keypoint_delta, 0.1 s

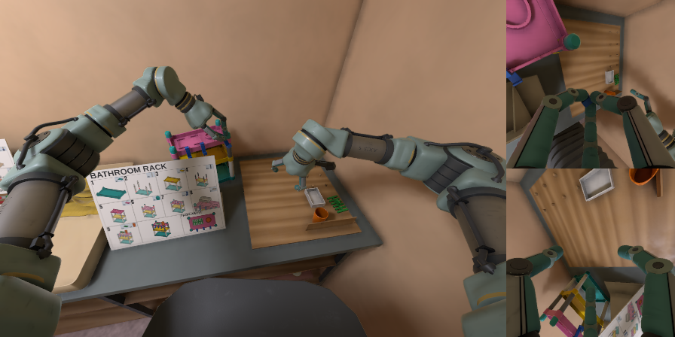R 135 441 445, -1 89 45, -67 33 -67, 91, tips 0 -54 146, 46 27 147, -46 27 147. L -107 352 547, 58 80 17, 64 -57 52, 7, tips 0 8 146, 12 -7 147, -11 -6 147. Base. Head 2 43. Camera 673, 0 69 73, 100 0 0

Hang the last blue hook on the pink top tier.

R520519517529514475493500497t500500500i500500500m499500500 L491501538466525499470513508t500496498i489503495m510503495 B500500500
